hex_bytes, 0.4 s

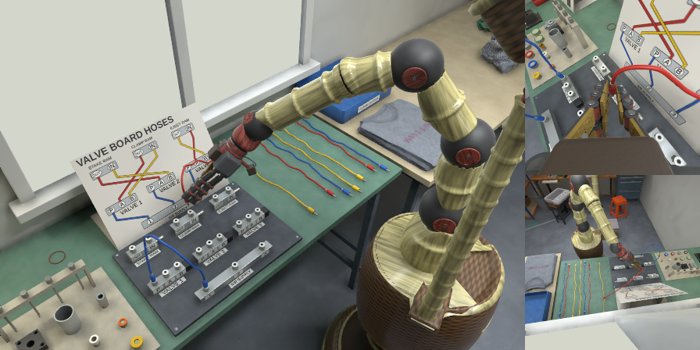R -206 878 845, -69 69 -22, -18 14 98, 12. Base. Camera 1049, 0 69 72, 100 1 0

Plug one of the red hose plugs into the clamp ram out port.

751870ADA7748F66CFFFF800800800
